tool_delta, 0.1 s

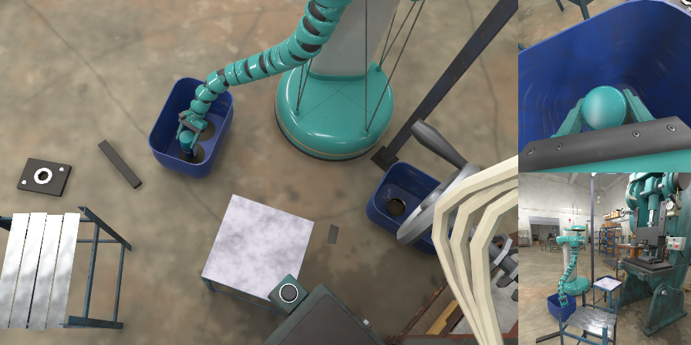R -248 1717 795, -38 71 -59, -84 0 54, 65. Camera 1891, 4 93 36, 100 -4 0

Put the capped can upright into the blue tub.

R492498508500499500490
